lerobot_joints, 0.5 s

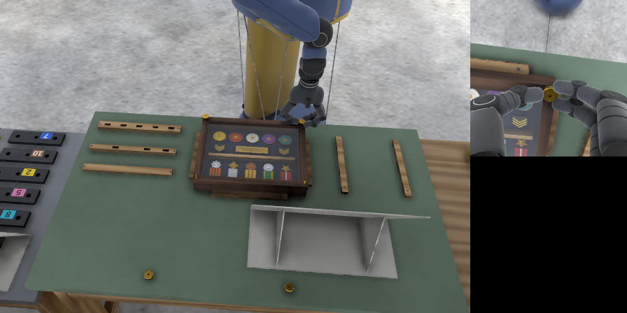R joints -30 122 16 132 -58 9 94, 525 -451 60, -1 1 -100, 59 81 0, 13, tips 0 -19 159, 15 16 159, -15 16 159. Torso joints 631. Base. Camera 1185 -1227 1094, -51 38 -78, 59 81 1
{"j1.pos": -29.9, "j2.pos": 122.2, "j3.pos": 15.6, "j4.pos": 131.8, "j5.pos": -58.3, "j6.pos": 9.3, "j7.pos": 93.6, "grip.pos": 8, "thumb_x.pos": 0.0, "thumb_y.pos": -19.1, "thumb_z.pos": 158.7, "index_x.pos": 15.2, "index_y.pos": 15.6, "index_z.pos": 159.3, "middle_x.pos": -15.2, "middle_y.pos": 16.4, "middle_z.pos": 159.4, "t1.pos": 631.1, "forward.pos": 0.0, "left.pos": 0.0, "turn_left.pos": 0.0}

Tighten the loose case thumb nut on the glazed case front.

{"j1.pos": -29.4, "j2.pos": 123.3, "j3.pos": 14.2, "j4.pos": 131.7, "j5.pos": -56.8, "j6.pos": 9.5, "j7.pos": 52.4, "grip.pos": 15, "thumb_x.pos": 0.0, "thumb_y.pos": -24.0, "thumb_z.pos": 159.0, "index_x.pos": 15.2, "index_y.pos": 20.5, "index_z.pos": 159.8, "middle_x.pos": -15.2, "middle_y.pos": 21.5, "middle_z.pos": 159.5, "t1.pos": 632.0, "forward.pos": 0.0, "left.pos": 0.0, "turn_left.pos": 0.0}
